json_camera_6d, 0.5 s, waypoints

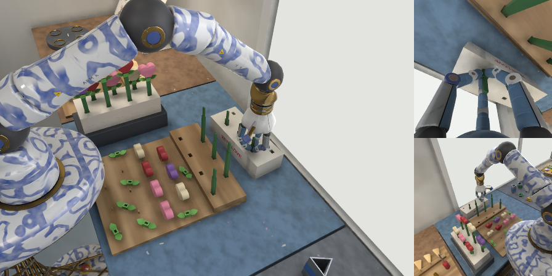R 136 24 983, -3 68 73, -55 -63 56, 6, tips 0 -10 146, 11 6 146, -9 5 147. Base. Camera 792, 4 -70 -71
{"arm": {"position": [0.136, 0.024, 0.983], "rotation": [-0.837, 0.383, -0.391, -0.547, -0.625, 0.557], "gripper": 0.006, "thumb": [0.000, -0.010, 0.146], "index": [0.011, 0.006, 0.146], "middle": [-0.009, 0.005, 0.147]}, "base": [0.000, 0.000, 0.000]}

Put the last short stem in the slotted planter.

{"arm": {"position": [0.136, 0.025, 0.984], "rotation": [-0.837, 0.384, -0.390, -0.547, -0.625, 0.558], "gripper": 0.012, "thumb": [0.000, -0.014, 0.146], "index": [0.014, 0.008, 0.147], "middle": [-0.012, 0.007, 0.147]}, "base": [0.000, 0.000, 0.000]}
